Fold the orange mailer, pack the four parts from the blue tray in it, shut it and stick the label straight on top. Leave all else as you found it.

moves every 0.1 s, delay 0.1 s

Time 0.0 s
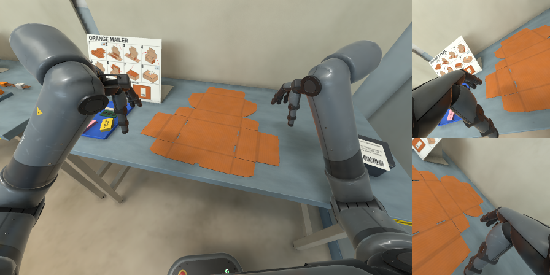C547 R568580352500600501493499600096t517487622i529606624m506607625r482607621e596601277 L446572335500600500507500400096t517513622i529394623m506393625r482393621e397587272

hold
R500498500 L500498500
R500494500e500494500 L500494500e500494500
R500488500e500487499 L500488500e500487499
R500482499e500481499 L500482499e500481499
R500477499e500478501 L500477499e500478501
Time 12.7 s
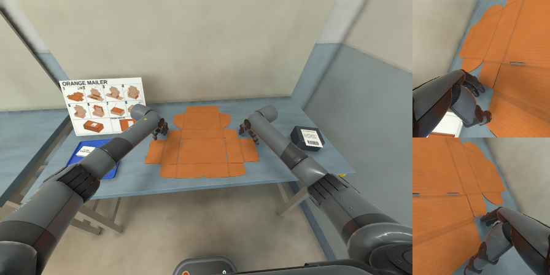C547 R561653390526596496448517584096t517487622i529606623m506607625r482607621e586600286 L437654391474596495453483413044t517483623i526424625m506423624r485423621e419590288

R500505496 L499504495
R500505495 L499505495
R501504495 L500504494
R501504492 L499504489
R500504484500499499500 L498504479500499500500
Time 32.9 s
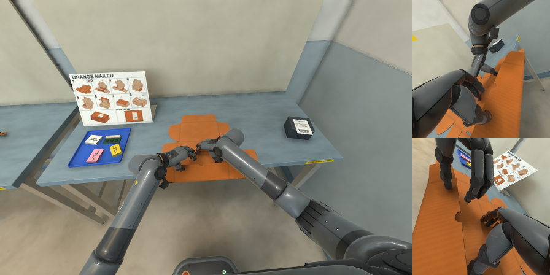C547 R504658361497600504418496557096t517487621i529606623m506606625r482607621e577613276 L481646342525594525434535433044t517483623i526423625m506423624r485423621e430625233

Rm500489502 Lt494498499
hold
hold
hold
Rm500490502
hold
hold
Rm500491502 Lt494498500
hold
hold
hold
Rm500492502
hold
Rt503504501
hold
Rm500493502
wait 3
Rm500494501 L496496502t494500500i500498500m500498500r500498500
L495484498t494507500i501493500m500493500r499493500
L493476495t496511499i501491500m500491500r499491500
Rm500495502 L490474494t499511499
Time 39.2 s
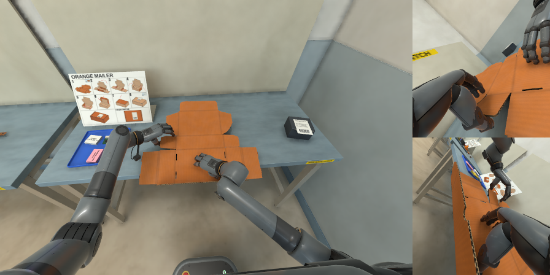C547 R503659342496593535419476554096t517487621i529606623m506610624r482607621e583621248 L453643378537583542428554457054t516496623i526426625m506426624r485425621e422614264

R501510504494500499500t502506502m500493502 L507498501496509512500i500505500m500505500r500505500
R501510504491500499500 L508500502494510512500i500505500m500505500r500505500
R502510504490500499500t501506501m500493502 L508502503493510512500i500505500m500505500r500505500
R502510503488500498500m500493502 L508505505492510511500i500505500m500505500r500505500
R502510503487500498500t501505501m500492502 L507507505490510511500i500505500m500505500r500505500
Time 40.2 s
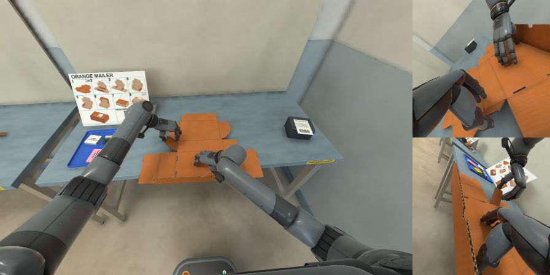C547 R503658343498600508419494558096t517488622i529606623m506610624r482607621e583617261 L460646378508599508402510481038t516496623i525441625m506441625r486441621e425596286

R502511499495500499500 L504503502495504505500i499506500m500505500r501506500
Rm500488502 L503502502497502503500t500491500i500502499m500500499r500505500
Rt500504500 L502501502499501502500t501483500i500504498m500501499
Rm500487502 Lt501474498i499508496m500503498
Rt500505501 Lt502472495i499511494m500505497
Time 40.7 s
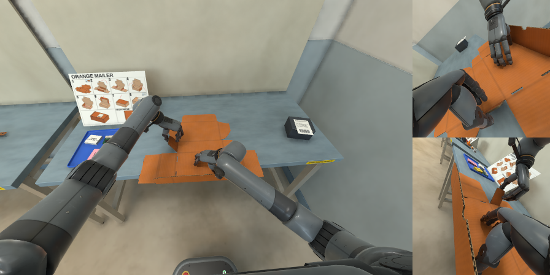C547 R503658343498600503419496559096t518488621i529606623m506610624r482607621e583617263 L462647378500600500401500487025t517489623i524448624m506446624r487449621e430590292

Rm500486502 Li499508496
R502511499 Lt501483495i499511497m500509498r500503500
Rt500506502m500486502 Lt501486496i499512497
Lt501485495i499513495m500508499
Lt502480494m500505499
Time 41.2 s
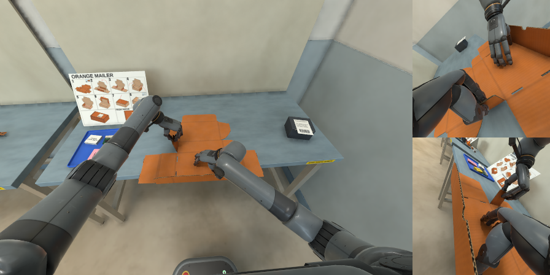C547 R503658344498600503419496559096t517487621i529606623m506608624r482607621e583617263 L462646378500600501401500487000t517470622i523456622m506454622r487452621e430590292

Rm500487502 Lt502478493i499510495
Rt500506501
Rt500505501
Rm500487503
hold
hold
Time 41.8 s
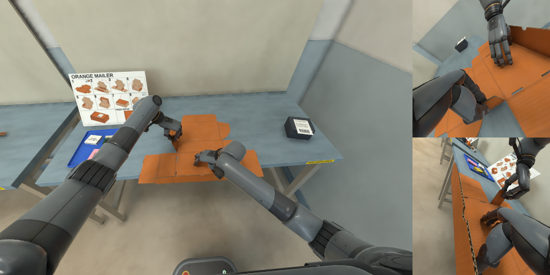C547 R503658344498600503419496559096t517488621i529606623m506607624r482607621e583617263 L462646379500600501401500487000t517471622i523457622m506455623r487453621e430590292

hold
hold
hold
Lm500505497
hold
hold
Rm500488502
hold
hold
hold
hold
hold
hold
hold
hold
Lm500506497
Lt503479493
Rm500489501
hold
hold
hold
Rm500489502
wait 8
Rm500489503 Lm500507496
hold
Rm500490503
hold
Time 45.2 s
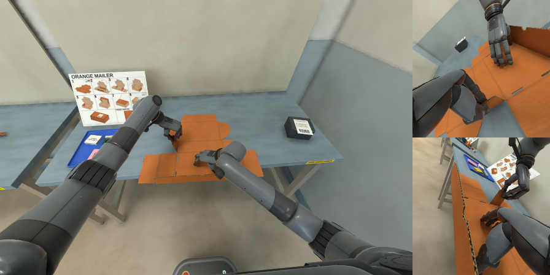C547 R503658344497600503419496559096t517488621i529606623m506607625r482607621e583617263 L462646379500600501401500488000t517471622i523457622m506456623r487453621e430590292

Rm500490502
hold
hold
hold
Rm500490501
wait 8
Lt503480494m500507495
hold
Rm500491502
hold
hold
L501500498
L503498494
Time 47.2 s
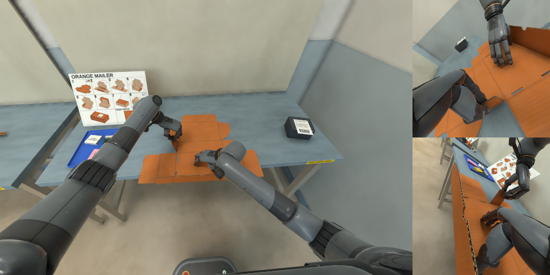C547 R503658343498600503419496559096t517488622i529606623m506607624r482607621e583617263 L462646379500600501401500488000t517471623i523458622m506456622r487453621e430590293

L504496490500500500500
L504495487501501500500
L505495484
L506496482500500500500
L506498481501500500500
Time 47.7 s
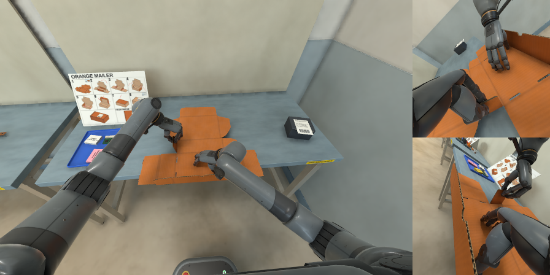C547 R502658343497600503419496558096t517489622i529606623m506605624r482607621e583617263 L464643373500600503401500489000t517471623i523457622m506456622r487453621e425596286

Rm500494502 L506500480
L505503480500500500500t505479493
Rm500495502 L503506481
L502508482500500500500
L502510483500500500500
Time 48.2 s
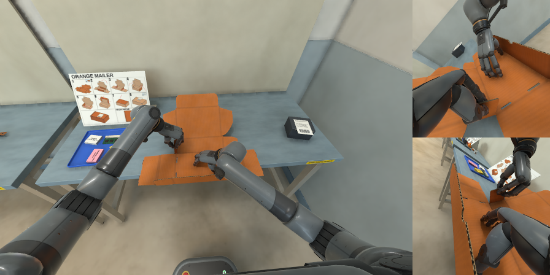C547 R502658343497600503418496558096t517489622i529606623m506605625r482607621e583617263 L467643362499600506401500489000t516471623i523457622m506457621r487453621e419604275

Rm500496502 L502511484
L502513486499500500500t507479493i499511494m500505498
Rt501503500 L502513489500500500500
Rm500497501 L501511492
L500508496
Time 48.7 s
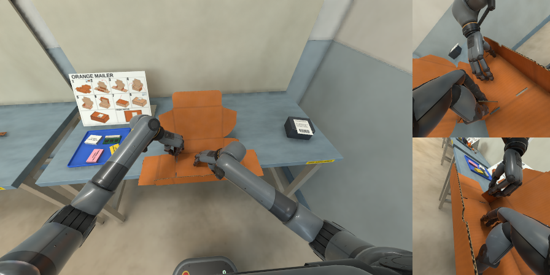C547 R502658343497600503418496558096t516489622i529606623m506605625r482607621e583617263 L467647355499600508401500489000t517471623i523457622m506457622r487453621e417608270

Rt502502501m500497501
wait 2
Rm500498501
hold
Rm500499501
hold
Rt502502500
Rm500500501
hold
Rt503502501
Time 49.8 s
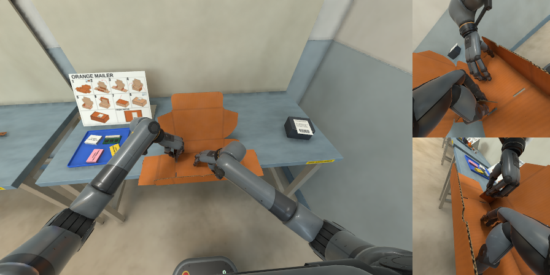C547 R502658343497600503418496558096t517489622i529606623m506606625r482607621e583617263 L467648354499600508401500489000t517471623i523457622m506457622r487453621e417609268

Rm500500501
hold
hold
Rm500501500
hold
hold
hold
Li499513493
Rm500501501
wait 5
Rm500502500
L500505500498499500500t506485496i499511495m500504499
L500507500496499500500t505488497i499509496m500502499
L499509500493499500500t504491498i499507496
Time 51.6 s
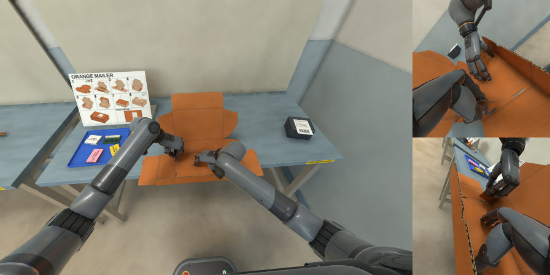C547 R503658343498600503418497558096t518490622i529606623m506607624r482607621e583617264 L467648354499600507401500488000t518471623i523457622m506457622r487453621e417608269

L500510500491499501500t503492498i500506497m500501499
R502511501498501499500m500501501 L501511501490499501500t502493499i500505498
Rt501501500 L501512501489498501500t502493499m500501500
L501512501489498501500t501493499i500504498
L501511502490499501500
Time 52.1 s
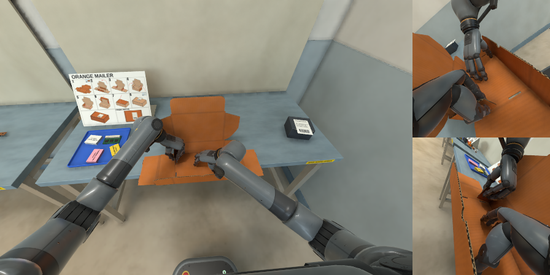C547 R503658343498600503419497558096t518490622i529606623m506608624r482607621e583617264 L467651353497600492401496487000t519473623i523458622m506456622r487453621e420607273

L501510502492499501500t500493498
L501510501493499500500i500503499m500500501
Rm500500501 L500509501494499500500t500494499
hold
Lm500501499
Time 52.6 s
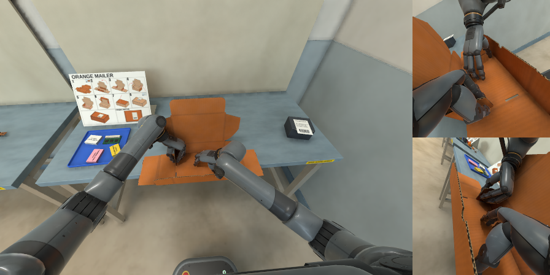C547 R503658343498600503419497558096t518490622i529606623m506608625r482607621e583617264 L468654352496598479401493485000t518472623i523457622m506456623r487453621e423604278

Lt500493499
Li500502499
L500504502
hold
Rm500499500
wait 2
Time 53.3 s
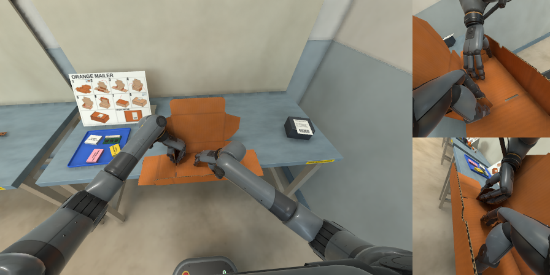C547 R503658343498600503419497558096t517490622i529606623m506607624r482607621e583617264 L468655352496598478401493485000t518472623i523457622m506456623r487453621e423604278

hold
hold
hold
hold
hold
Rm500499501
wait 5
Rm500499502
Rt501502500
hold
hold
R502512501
Rm500498501
hold
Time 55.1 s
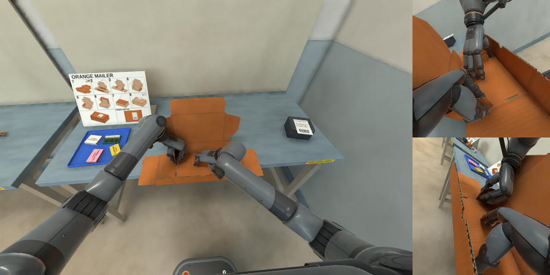C547 R503658343498600503419497558096t517490621i529606623m506608625r482607621e583617264 L468655352496598478401493485000t518472623i523457622m506456623r487453621e423604278

hold
Lt499491498i500503499m500502499
L500507502t500481494i499508496m500504497
L500509502t501474491i499512494m500507496
L500510502t502475491i499513493
Rm500497500 L499511502m500506496
L499511503
L499511503
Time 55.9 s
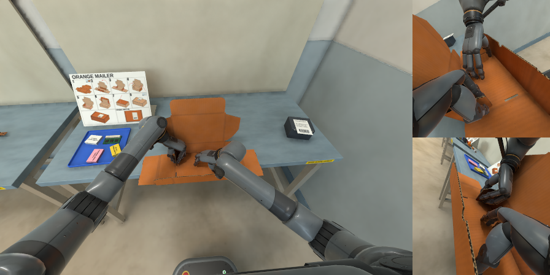C547 R503658344498600503419497558096t517490621i529606623m506608625r482607621e583617264 L468656352496598479401493485000t518471623i523457622m506457622r487453621e423605278

L499511503i499511494m500504498
L499512503
Rm500496502
hold
Rm500495502
hold
L499512503
Rm500495501 L499513503
Rm500494501
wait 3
Rm500493502
hold
hold
Rt502501501
Rm500492502
hold
hold
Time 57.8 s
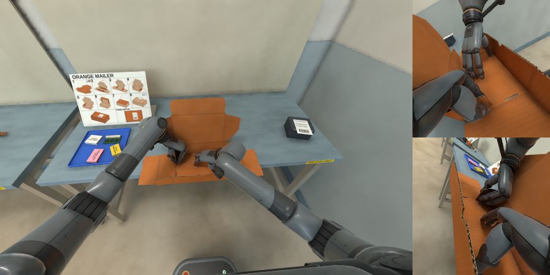C547 R503658344498600503419497558096t517490622i529606623m506608625r482607621e583617265 L468656353496598480401493485000t518470623i523457622m506456622r487453621e424605279

hold
hold
hold
hold
hold
hold
hold
hold
Rt503501500m500492501
hold
hold
hold
hold
hold
hold
hold
hold
hold
hold
Rm500491502
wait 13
Rm500490502
hold
hold
hold
hold
hold
hold
hold
hold
hold
hold
hold
hold
Rt502502500
hold
R502509501
R502496501t502502501
R502480501m500490502
R500464503t499497501m500499500
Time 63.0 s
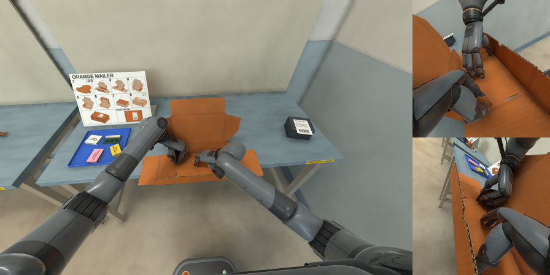C547 R503657343499600502419498558096t519491622i529606623m506602626r482607621e583617264 L468656352496598480401493485000t518470623i523457622m506456622r487453621e424605278

R502459504t498496500m500507499
R511461508498501500500m500508498
R523468511498502502500m500506499
R537482516497502503500t499499500
R547495519497503504500
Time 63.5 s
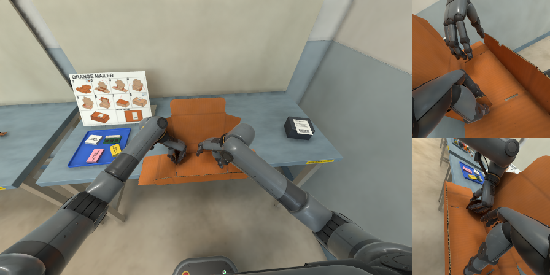C547 R508636345498600501420498560096t517488622i529606623m506606625r482607621e587613268 L468656352496598480401493485000t518470623i523457622m506456622r487453621e424605278

R551501520496503505500e519493489
R552502520496503505500e517493491
R552501520497504504500e516492493
R552502520497504504500
R551503522495503504500
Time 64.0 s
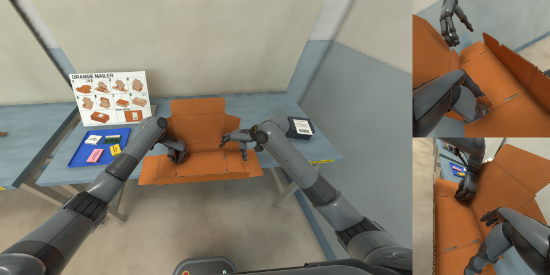C547 R535634353489599496424494565096t517487622i529606623m506607625r482607621e598609264 L468656352496598480401493485000t518470623i523457622m506456622r487453621e423605278

R548506524494502504500
R538512530490500503500
R526519534486497503500
R514523534483496504500
R504524527483496504500
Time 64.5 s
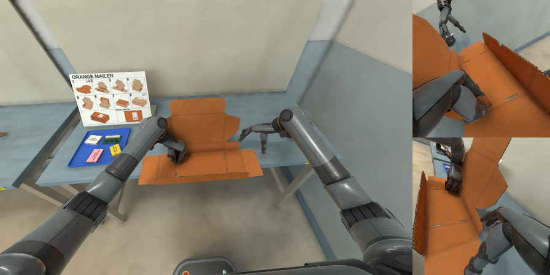C547 R558638365481596481425499566096t517487622i529606623m506607625r482607621e599602274 L468656353496598480401493485000t518470623i523457622m506456622r487453621e423605278

R493520511487496504500
R485516495492498504500
R487511483497501505500
R493507477502504505500
R493505477503506502500i500501500
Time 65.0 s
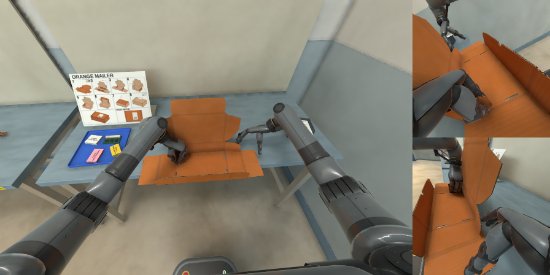C547 R554646366474588461422504562096t517487622i529606623m506607625r482607621e592599284 L468656352496598480401493485000t518470623i523457622m506456622r487453621e424605278

R488503478503507500500
R483502480502508499500i500499500
R481502482502509498500
R480503484502510496500i500499500
R477504485503510496500
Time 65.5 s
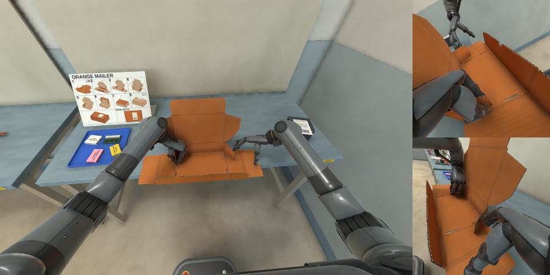C547 R548646354469591471431500573096t517487622i529606623m506607625r482607621e598608265 L468656353496598480401493485000t518470623i523457622m506456622r487453621e424605278

R475504489503510497500
R473504493502510497500i500498501
R470505496501510497500
R467505498500511497500 L498513501
R471504502500514497500i500501499
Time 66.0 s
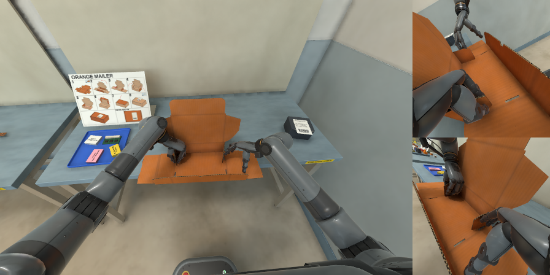C547 R534647348470594483448499585096t517487622i529603624m506607625r482607621e595614254 L468656353496598480401493485000t518470623i523457622m506456622r487453621e423605278

R474503505501517497500i500500499
R476502508501517496500
R479502510501516496500i500500501
R487502508501510497500i500499501
Ri500501500
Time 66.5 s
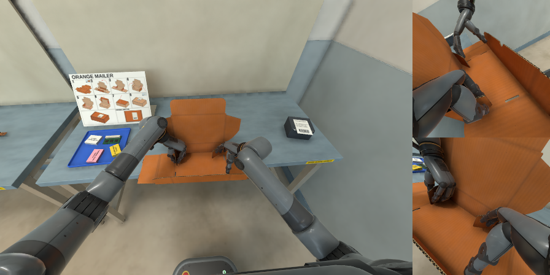C547 R520647349472596494477500597096t517487622i529604624m506606625r482607621e582621252 L468656353496598480401493485000t518470623i523457622m506456622r487453621e424605278

R499502504i500503499m500502499
hold
hold
hold
R500502504m500502499
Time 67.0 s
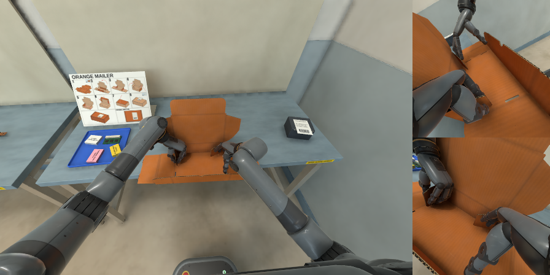C547 R520648350473596494478500598096t517487622i529606623m506606625r482607621e582621252 L468656353496598480401493485000t518470623i523457622m506456622r487453621e423605278

R499503506
R499504506m500503499
hold
hold
R499500503t500501500i500498500m500500501
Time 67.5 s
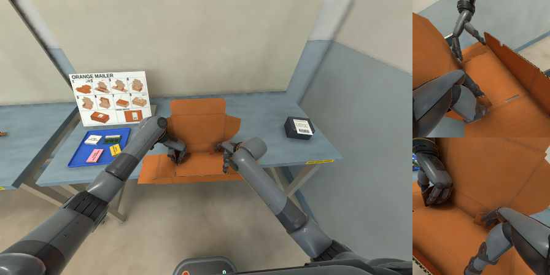C547 R520648350473596495478499598096t517487622i529606623m506607624r482607621e581621253 L468656353496598480401493485000t518470623i523457622m506456622r487453621e423605278

R499486503t500506502i499490502m500493501r501494500
R500472502500499500500t500511502i499485501m500487500r501488500
R506470496503494499500t500515501i499486500r501488500
R512476491506489499500t500513500i499490500m500489500r501489500e517495492
R515486487507486499500t500510499m500488500r501488500
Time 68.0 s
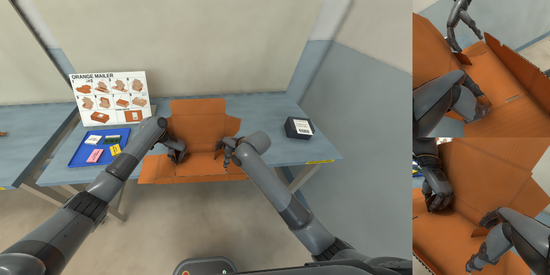C547 R521638349474596496475497597079t517498624i528591625m506596624r483596621e584619254 L468656353496598480401493485000t518470623i523457622m506456622r487453621e424605278

R517494485508485499500i499494500m500488500r501488500
R518498485509484499500t500507500m500495500r500495500
R517499485509484499500i500496500m500496500r500496500
R517499485509484499500t500507500m500499500
R517500485508484499500t500501500m500498500
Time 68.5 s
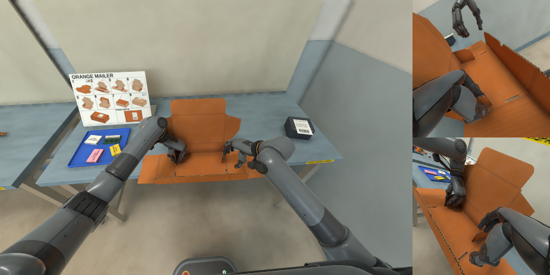C547 R531633339476597506446481582054t517511623i527582625m506582625r484582621e599613241 L468656353496598480401493485000t518470623i523457622m506456622r487453621e423605278

R516509483505485499500t500504500i500497500m500498500
R513519483502486500500t500499500i500499500m500499500
R506527491497489501500
R500530501494493501500i500501500
R496520515495495501500
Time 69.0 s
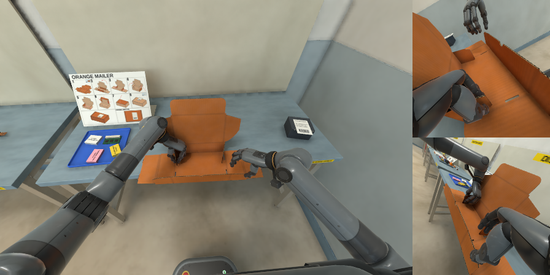C547 R538639331475597506429477566051t517513623i527580625m506581625r484581621e607607235 L468656353496598480401493485000t518470623i523457622m506456622r487453621e423605278

R493508525497495501500
R490501527499492501500
R486498526500490502500
R482497522501490502500
R478497518501490501500
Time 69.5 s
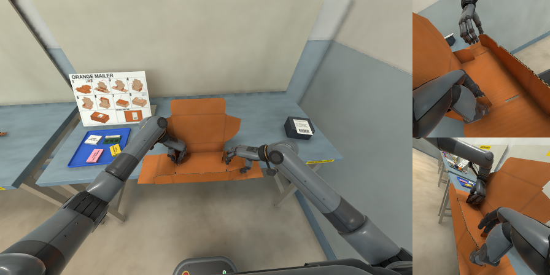C547 R533643340472596499421478557054t517510623i527581625m506581625r484581621e605607250 L468656353496598480401493485000t518470623i523457622m506456622r487453621e423605278

R475498514500492501500t500503500
R474500510499494500500t500504500
R473501505497496499500
R473502501494496499500t500505501
R475504496491497500500
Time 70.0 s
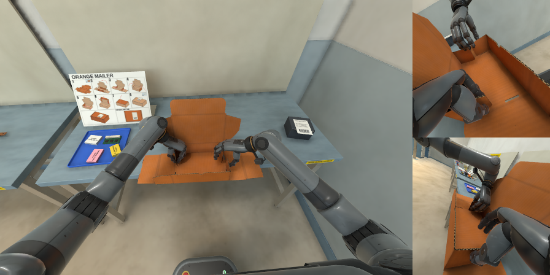C547 R521642345472596494414478545053t516511623i527581625m506581625r484581621e599608263 L468656353496598480401493485000t518470623i523457622m506456622r487453621e423605278

R477505491489498501500t501504500
R480506487490498500500
R484505487492499499500
R491504493
Rt501500500
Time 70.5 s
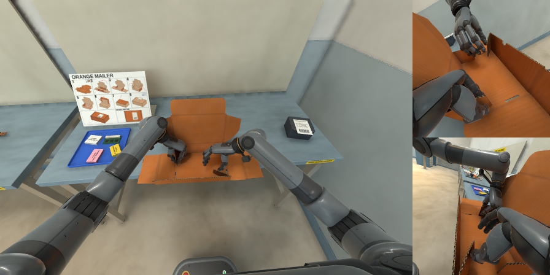C547 R509644338473593476412486545049t516515624i527581625m506581625r484581621e594609268 L468656353496598480401493485000t518470623i523457622m506456622r487453621e423605278

Rt501499500
hold
R500500502t501496500i500502500m500502500r500502500
R500488502t501489500i501507500m500508500r499507500
R503475503t501482500i501513500m500513500r499513500
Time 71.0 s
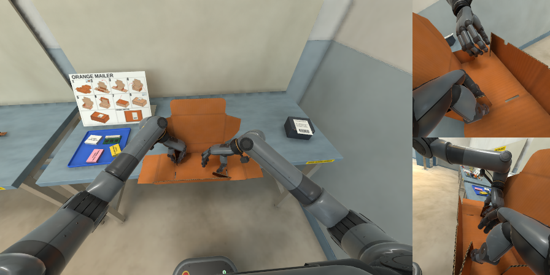C547 R509643337473593476412486545053t517513624i527582625m506582625r484582621e594609268 L468656353496598480401493485000t518470623i523457622m506456622r487453621e423605278

R516474504500503501500t501480499i501516500m500516500r499514500
R531481505501506502500t501480497i501513500m500517500r499514500
R545492506502508503500t500486497i501509499m500513500r499513500e520497472
R551500506503509504500t499494499i501507499r499509500
R552504506502509505500t499500500
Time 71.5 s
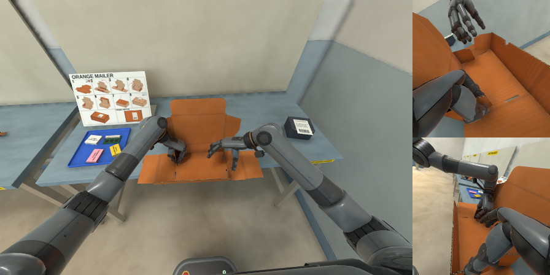C547 R521632338468593481416482551096t518487622i529601625m506604625r482602622e601607262 L468656353496598480401493485000t518470623i523457622m506456622r487453621e424605278

R553505505502510505500i500503499
R552509500503511504500
R548513493504512505500
R539520481504514506500
R530527471503515506500
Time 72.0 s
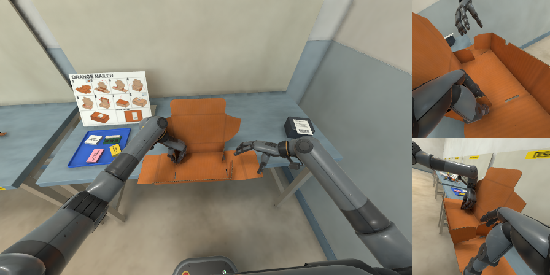C547 R549635337457590495430470565096t517487622i529606623m506607625r482607621e608605241 L468656353496598480401493485000t518470623i523457622m506456622r487453621e423605278

R523531465504514506500 L498513500
R519533463504514506500
R518534464504514505500
R516535467504514505500
R510540481503513506500
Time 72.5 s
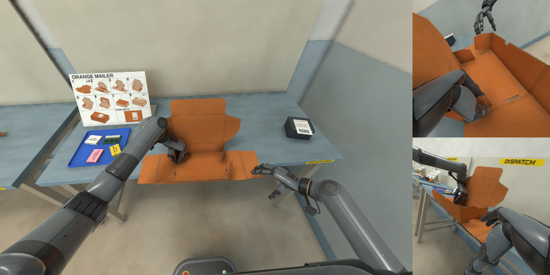C547 R564653316448584518457456579096t517487622i529606623m506607625r482607621e595606202 L468656353496598480401493485000t518470623i523457622m506456622r487453621e424605278

R505543497503511505500
R501544508503509504500
R499543512502508504500
R498533517501507503500
R498520521501504501500
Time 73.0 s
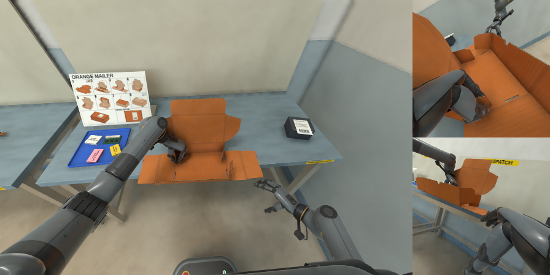C547 R566673315446578532475449582096t517487622i529606623m506607625r482607621e584613203 L468656353496598480401493485000t518470623i523457622m506456622r487453621e423605278

R499510524500502500500
R499501525499501499500
R500487518500500497500
R502475510502500496500
R502469504502501495500
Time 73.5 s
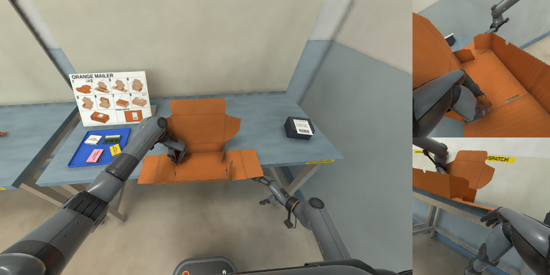C547 R566676326447577535478448582096t517487622i529606623m506607625r482607621e583617211 L468656352496598480401493485000t518470623i523457622m506456622r487453621e423605278

R500466503501501494500
R496466503500501493500m500501499
R493467504500502493500i500501500m500501500
R488468504498503495500
R484469504496504497500e490501493
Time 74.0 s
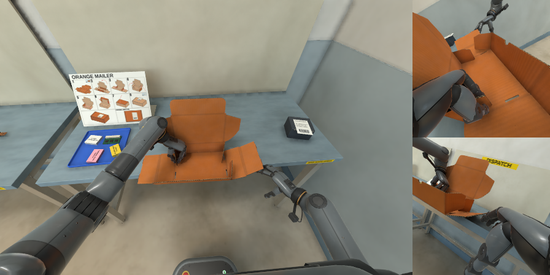C547 R565657327457582538474448582096t517487622i529605624m506607624r482607621e588611204 L468656353496598480401493485000t518470623i523457622m506456622r487453621e423605278

R480471505495505498500e478509495
R477473505495506498500i500501499e471512499
R475476506495506499500e466514502
R473479507495507500500i500502499e469512504
R470485507497508502500e477507503
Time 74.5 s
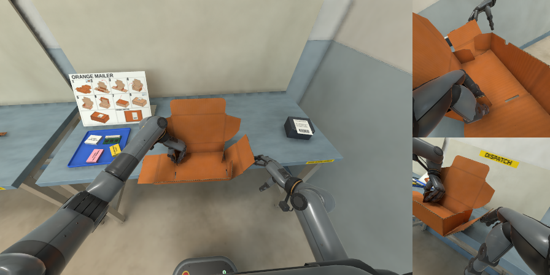C547 R553640328464586535482457588096t517487622i529602625m506608625r482607621e574616203 L468656353496598480401493485000t518470623i523457622m506456622r487453621e423605278

R467491507499508504500i501506498e480504501
R466496507500508506500i501507497e478503499
R466499508501508508500e476502498
R469502508502508508500i500505498e475501497
R474502507502507507500e477500497
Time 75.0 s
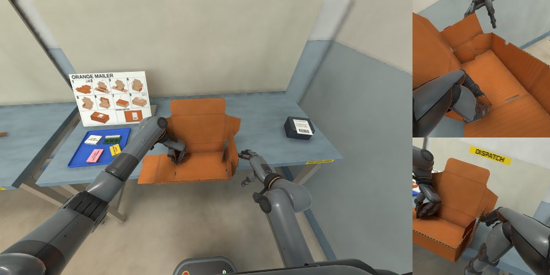C547 R537636330461583539498457590096t517487622i529605624m506608625r482607621e564618203 L468656353496598480401493485000t518470623i523457622m506456622r487453621e423605278

R484502505
R494502503500501501500
R499502503i500502499
Ri500501500
hold
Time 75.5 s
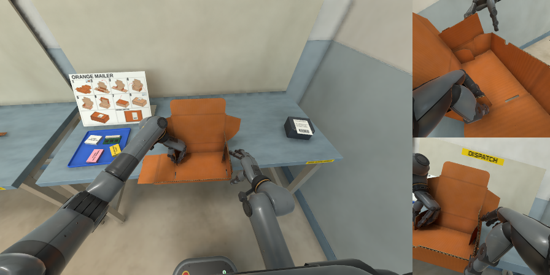C547 R530635331458580544508455589096t517487622i529608623m506608625r482607621e556618202 L468656353496598480401493485000t518470623i523457622m506456622r487453621e423605278

hold
Ri500499500
hold
Ri500499501
Ri500498501
hold
hold
Ri500498501
Ri500497501
hold
hold
Ri500497501
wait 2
Ri500496501
Ri500495501
Ri499495501
Ri499494502
Ri499494502
